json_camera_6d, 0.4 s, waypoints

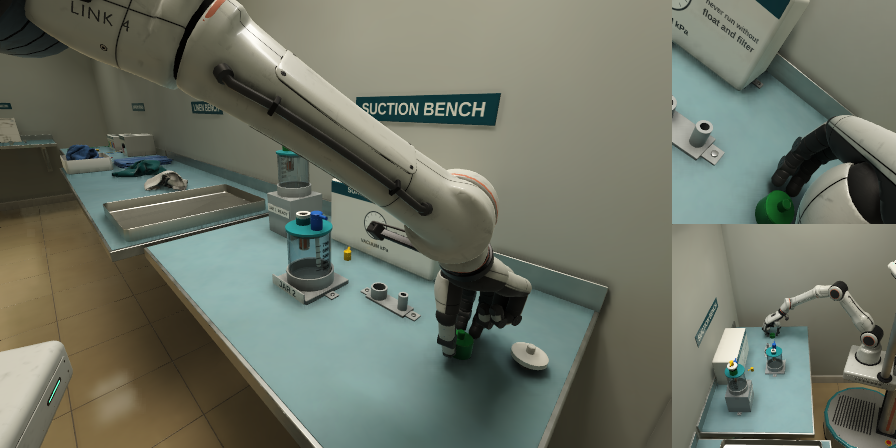R 211 189 523, 2 93 36, 72 -27 64, 49, tips 21 31 177, 34 101 178, 9 101 178, -14 57 93, -30 55 85. Base. Camera 393, 1 -94 -35
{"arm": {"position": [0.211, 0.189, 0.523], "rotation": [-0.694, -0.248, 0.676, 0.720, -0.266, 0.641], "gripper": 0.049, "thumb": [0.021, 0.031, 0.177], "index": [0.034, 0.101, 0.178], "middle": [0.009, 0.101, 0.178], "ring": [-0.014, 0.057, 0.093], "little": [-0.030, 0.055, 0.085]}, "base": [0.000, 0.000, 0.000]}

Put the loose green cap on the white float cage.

{"arm": {"position": [0.211, 0.189, 0.523], "rotation": [-0.694, -0.248, 0.676, 0.720, -0.266, 0.641], "gripper": 0.034, "thumb": [0.021, 0.038, 0.176], "index": [0.034, 0.093, 0.178], "middle": [0.009, 0.093, 0.178], "ring": [-0.014, 0.057, 0.093], "little": [-0.030, 0.055, 0.085]}, "base": [0.000, 0.000, 0.000]}
